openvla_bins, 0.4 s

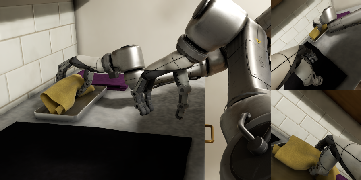R -221 -14 969, -58 72 38, -78 -62 -2, 54, tips 12 12 134, 25 83 136, 6 83 135, -11 83 132. L 64 44 660, 2 95 32, 88 14 -46, 59, tips 12 -13 134, 25 -88 136, 7 -89 135, -11 -90 131. Base. Camera 354, -2 -95 -32

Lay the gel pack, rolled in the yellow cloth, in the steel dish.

143 145 130 121 139 97 97 128 128 128 128 128 128 128 128 128 128 128 128 128 128 128 128 128 128 146 128 128 128 128 128 128 128 128 128 128 128 128 128 128 128
